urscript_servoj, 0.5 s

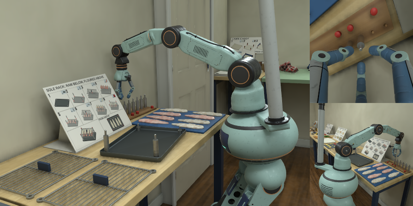R joints 33 53 49 4 73 -33, 552 -364 121, 0 1 -100, 100 -1 0, 34, tips 0 -25 146, 22 12 147, -21 12 146. Torso joints 286. Base. Camera 358 1439 495, 1 -97 -23, -100 0 -4
servoj([0.5788, 0.9266, 0.8497, 0.0756, 1.2663, -0.5843])
rq_move(195)
set_thumb([0.000, -0.025, 0.146])
set_index([0.022, 0.012, 0.147])
set_middle([-0.021, 0.012, 0.146])
set_torso([0.286])
set_base([0.000, 0.000, 0.0000])

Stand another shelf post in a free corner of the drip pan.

servoj([0.5760, 0.9611, 0.8846, 0.0765, 1.1948, -0.5873])
rq_move(196)
set_thumb([0.000, -0.023, 0.146])
set_index([0.020, 0.012, 0.146])
set_middle([-0.021, 0.011, 0.146])
